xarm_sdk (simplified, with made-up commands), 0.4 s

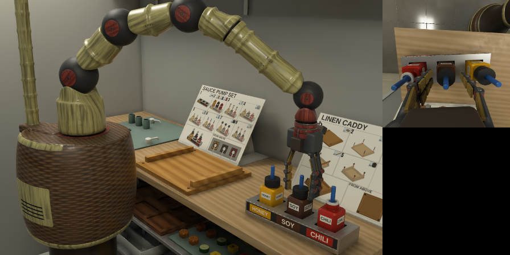R 238 -711 129, -1 0 -100, 21 98 0, 76. Base. Camera -937 -1148 664, 78 56 -28, 58 -82 0
arm.set_servo_cartesian([238.3, -710.9, 129.2, 179.9, -0.4, 167.7])
arm.set_gripper_position(491)
base.move(0.0, 0.0, 0.0)

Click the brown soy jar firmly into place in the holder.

arm.set_servo_cartesian([238.3, -712.1, 129.3, 179.6, 0.0, 211.5])
